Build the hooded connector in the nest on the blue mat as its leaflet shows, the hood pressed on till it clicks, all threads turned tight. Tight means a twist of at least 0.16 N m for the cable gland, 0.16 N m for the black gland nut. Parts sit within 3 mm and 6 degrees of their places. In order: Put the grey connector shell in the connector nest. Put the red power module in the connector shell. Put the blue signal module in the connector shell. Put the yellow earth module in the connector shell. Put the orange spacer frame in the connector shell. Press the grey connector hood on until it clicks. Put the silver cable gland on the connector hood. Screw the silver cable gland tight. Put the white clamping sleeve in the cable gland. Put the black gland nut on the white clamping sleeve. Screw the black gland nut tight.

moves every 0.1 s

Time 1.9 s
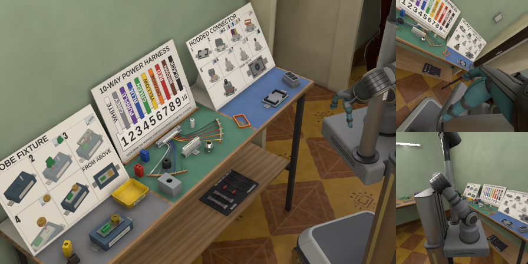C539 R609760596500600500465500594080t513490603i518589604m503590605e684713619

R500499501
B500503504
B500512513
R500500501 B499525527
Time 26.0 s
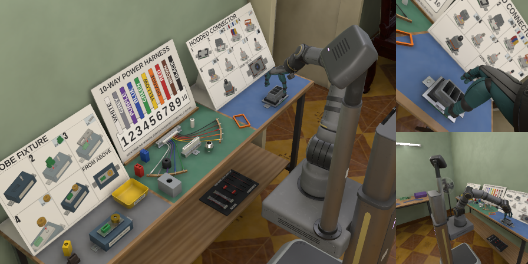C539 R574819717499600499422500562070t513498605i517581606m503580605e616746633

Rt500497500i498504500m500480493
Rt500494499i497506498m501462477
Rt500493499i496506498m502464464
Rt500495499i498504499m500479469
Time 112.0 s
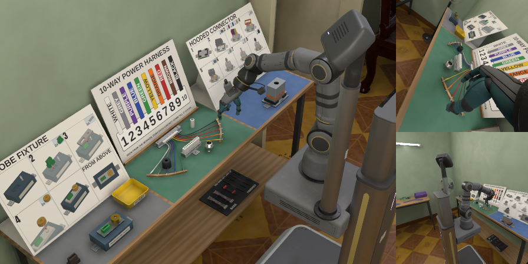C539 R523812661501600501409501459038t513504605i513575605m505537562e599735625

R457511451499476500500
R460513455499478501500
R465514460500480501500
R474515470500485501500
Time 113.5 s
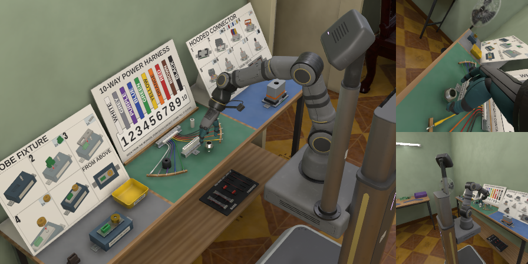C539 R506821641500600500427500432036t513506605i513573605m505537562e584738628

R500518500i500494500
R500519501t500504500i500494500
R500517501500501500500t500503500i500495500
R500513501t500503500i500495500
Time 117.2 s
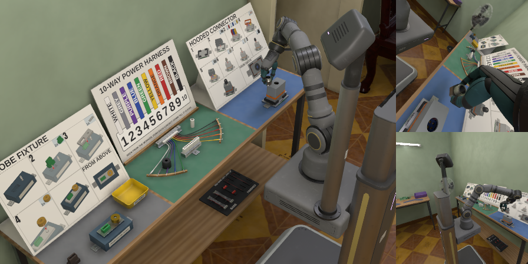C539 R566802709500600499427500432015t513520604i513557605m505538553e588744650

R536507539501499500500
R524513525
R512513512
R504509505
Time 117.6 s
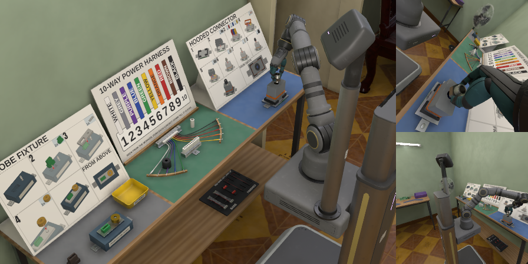C539 R575806717500600500428500431015t513519604i513557605m505538553e590751660

hold
hold
hold
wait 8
R500500500499500501500
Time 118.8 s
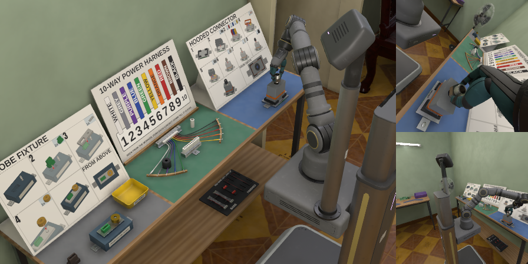C539 R575807718500600500428500431015t513520604i513557605m505538553e589751661

R500501500498500504500
R500503500498500506500
R500504500
R500505500499500502500
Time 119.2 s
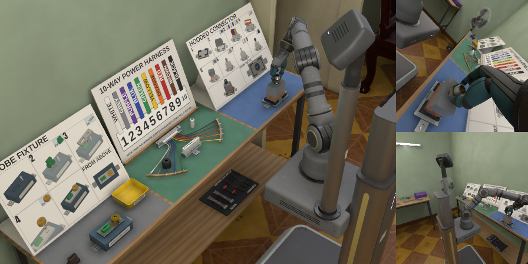C539 R575808717495600498428495431015t513519604i513557605m505538553e590752662

R500505500
R499505500
hold
Rt500515497i503484495
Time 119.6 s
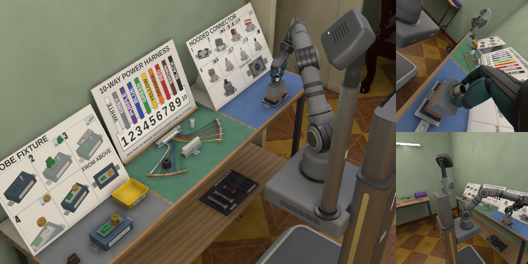C539 R574809717495600498428495431015t513520604i513557605m505538553e590752662

hold
hold
R500501500500508500500
R500501500500519500500t500515496i501486495
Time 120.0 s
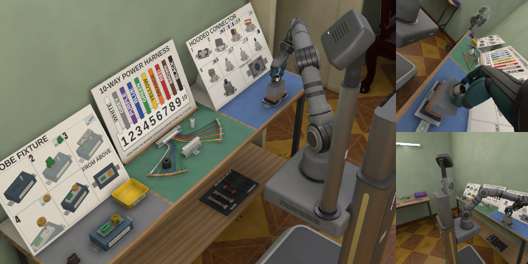C539 R574809717495600498424495435015t512520604i514557605m505538553e590752662

R500501500500536500500e502481477
R500501500500551500500t502514497i501486496
R499500500500560500500t503513497i501486496
R500500501500563501500i501487496
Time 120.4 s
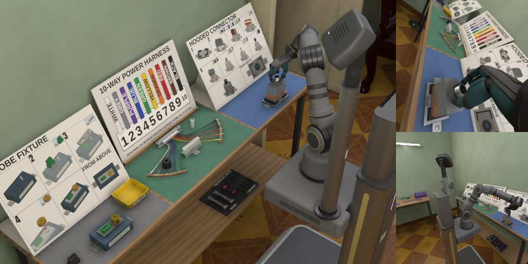C539 R574809717495600502401495490015t511520604i514557605m505538553e592743650

R500500501500564501500t503513497
R500501500500563500500
R500501500500559500500
R500501500500554500500
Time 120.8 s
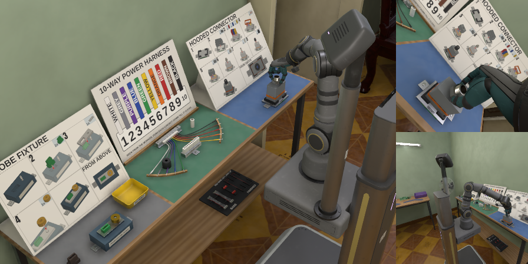C539 R575809717497600504421496562015t511520604i513558605m505538553e601735631

R500501501500548500500
R499501501501542500500
R499501501501538500500t504511498
R499501501501536499500
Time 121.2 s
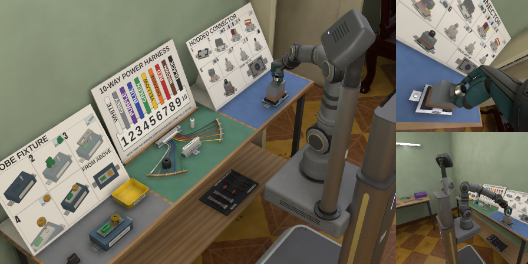C539 R575809717499600505463495593015t512520604i513558605m505538553e608734623

R499501501500536499500
R499501501500538499500
R500501501500540499500
R500501502501546499500
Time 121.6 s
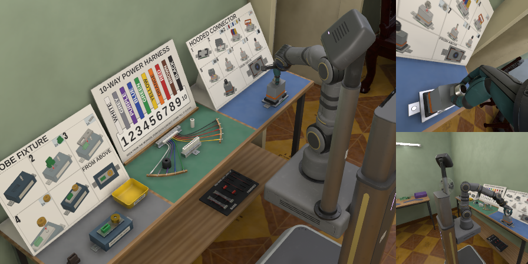C539 R574809717501600504508496600015t512521604i513558605m505538553e605734622

R500501502501553498500
R500501502501560498500
R500500502500564498500
R500500502500565499500
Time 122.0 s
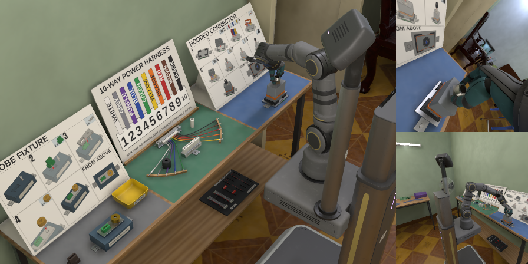C539 R575809717504600502572496569015t513520604i513558605m505538553e597736632

R500501501500565499500
R500501501499564499500
R500501501499564499500
R500501501499560499500
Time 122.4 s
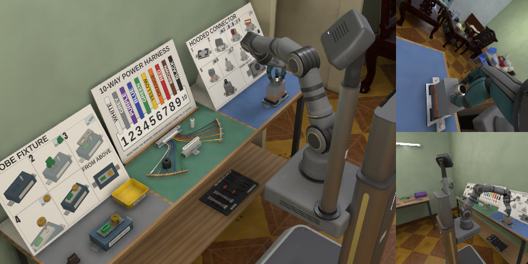C539 R575809718504600499600496507015t513520604i513558605m505538553e585744648

R500501500499554499500
R500501500498539499500
R500501501498521499500
hold
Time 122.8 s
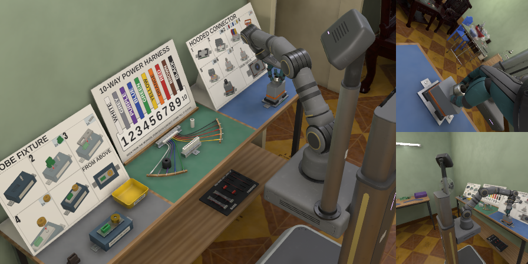C539 R575809717504600497590495457015t513520604i513558605m505538553e581752658

R500501500499502500500
R501501500
hold
R500501501499499500500t501506499i501494499
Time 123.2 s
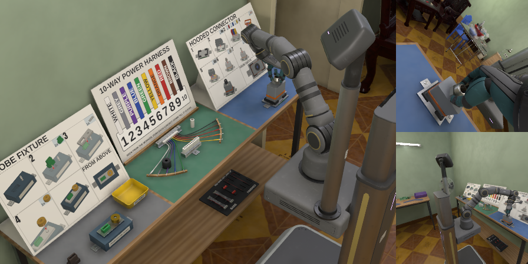C539 R575809717503600496589495455015t513520604i513558605m505538553e581753658

R500501501500496500500t499500500i500501500
R500500501500482500500t500499500e506490490
R501500500500461500500t500498500i500501500
R500499500500444501500t500497500i500501500
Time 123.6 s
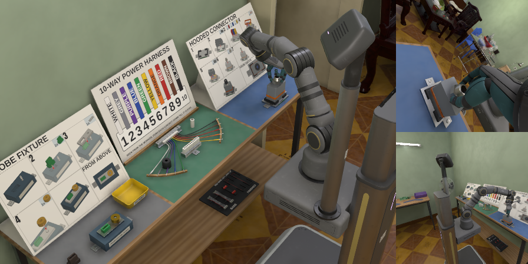C539 R575810718504600497598496483018t514518604i513560605m505538553e583749655

R500499499501436501500t500496500i500503500
R500499500501434501500
R500499500500434501500t499498500
R500499500500434501500m500499502
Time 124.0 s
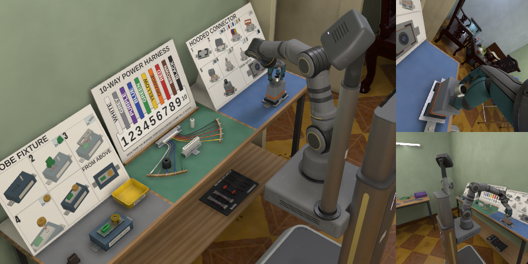C539 R575810718503600501581497559023t513514604i513563605m505538553e592739639

R500499500500435501500i500501500m500500505
R500499500500438501500m500500505
R500499500499442501500m500500505
R500499500499446501500m500500504
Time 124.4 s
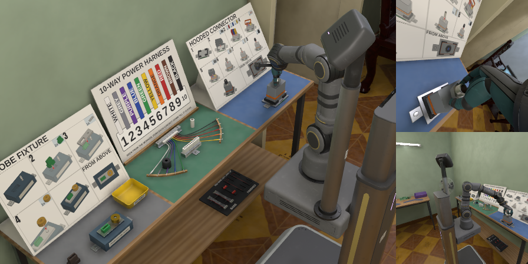C539 R574810717501600501526499597024t513514605i513564605m505537558e602735625

R500499501500452501500m500499504
R501499502500458501500
R501499503500461501500
R501499502500461500500
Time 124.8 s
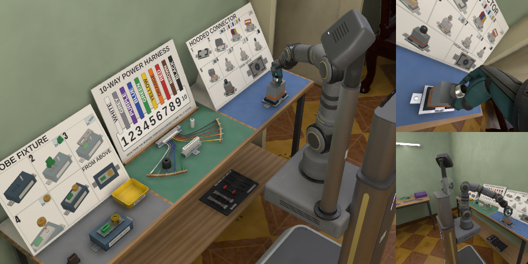C539 R575810717500600501466500594023t513514605i513564605m505536562e606734623

R500499502500458500500
R499499501500456500500
R499498502500450501500
R499498501500443501500
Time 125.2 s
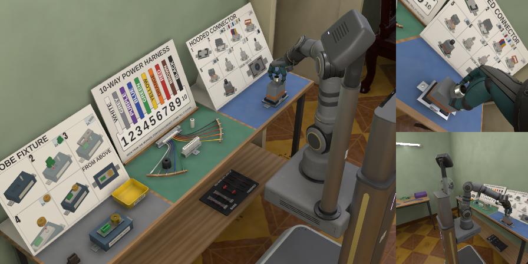C539 R575809717500600500421500561023t513514605i513564605m505536562e603735629

R499499502500437501500
R499500501499434500500
R499501500499434500500
R500501499499434500500
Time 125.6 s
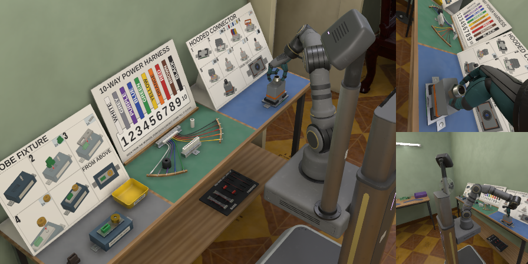C539 R574809718500600501401500486023t513514605i513564605m505536562e596741647

R500501499499439500500
R500501500499446500500
R500501500499463500500
R501500500499480500500
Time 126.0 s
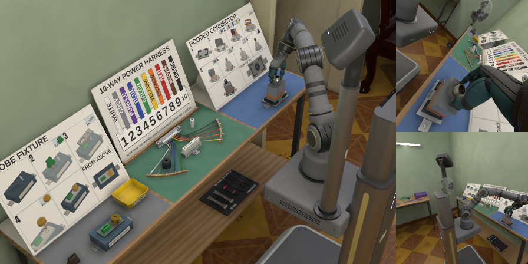C539 R574809718500600500426500432023t513514605i513564605m505536562e593750660

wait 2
R500500500
Rt500501500i500499500
R499500500500501500500t500505500i500495500
hold
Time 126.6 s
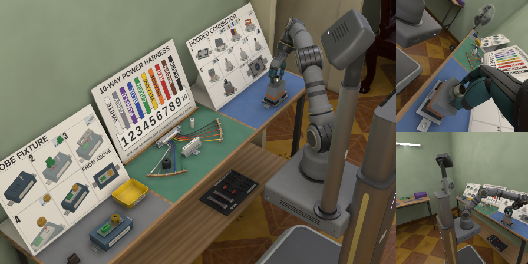C539 R574809717500600499428499430020t513516605i513561605m505536562e592751661

R500500500500503500500t500505500i500496500
R500500500500506500500t499500500i500496500
R500500500500522500500t500499500i500496500
R500500500501541499500t500502500i500499500
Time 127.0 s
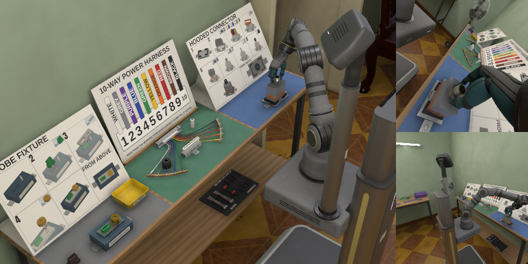C539 R574809717500600499418500443018t513517605i513558605m505536562e593749660

R500499501500557499500t501508499i501495499m500500499
R500499501500563500500t501513497i501490497m500500497
R500499501500565501500t501514496i501487496
R500499500501565500500t501513497m500500497
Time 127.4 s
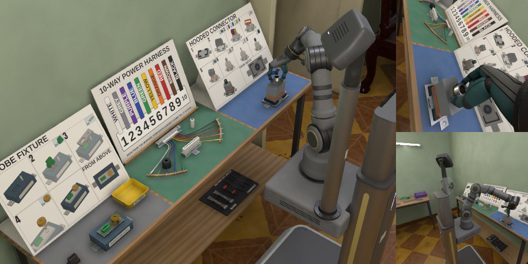C539 R574810718500600499401500516015t512519604i513557605m505536559e597740645

R500499500501565500500t502514497i502487497m500500497
R500499500500564500500
R501499500500558500500m500500497
R500499500501550500500
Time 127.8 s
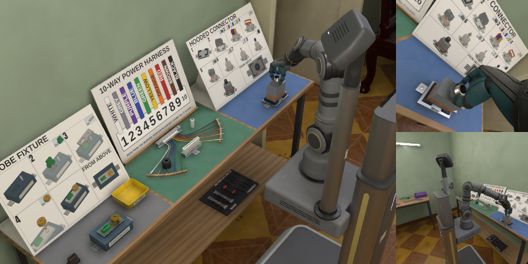C539 R575810717500600499440501580014t512520604i514558605m505536556e604735628

R499499501501544499500
R498499501501541499500t503512497i501486496m500500498
R499499501500541499500
R499499501500541499500
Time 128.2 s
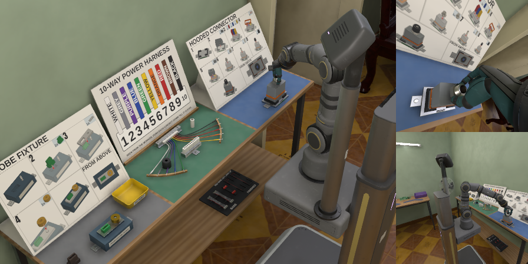C539 R574810717499600499487501599014t512520604i513558605m505536554e605734623

R500500501500545499500m500501499
R500500502501553499500
R500499502501560499500
R500499502501565498500
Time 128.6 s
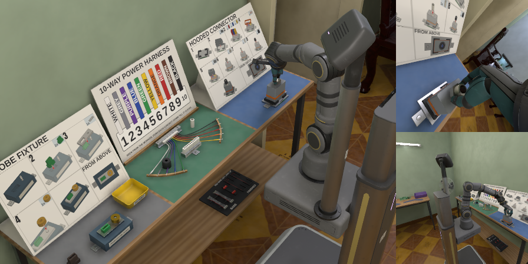C539 R575810717498600500550501587015t512520604i513558605m505537553e601735627

R500499501500566498500
R500499501499566498500
R500499500499566499500
R500499500499566499500
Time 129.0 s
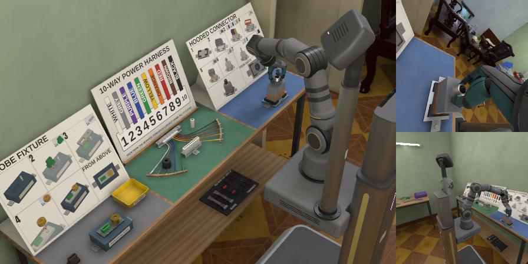C539 R575810717499600500594501533015t513520604i513558605m505537553e590740641

R499499500499563499500
R499499500499557499500
R500499500499545499500
R500499500499526499500
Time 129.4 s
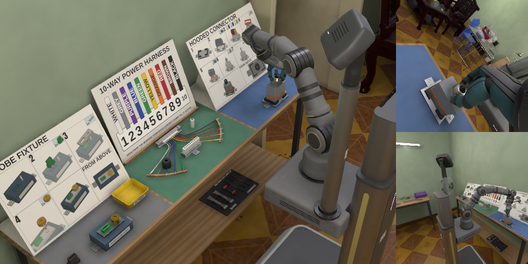C539 R575810717500600501591500459015t513520604i513558605m505537553e582749654

R500499500499511500500
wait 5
R500498500
hold
hold
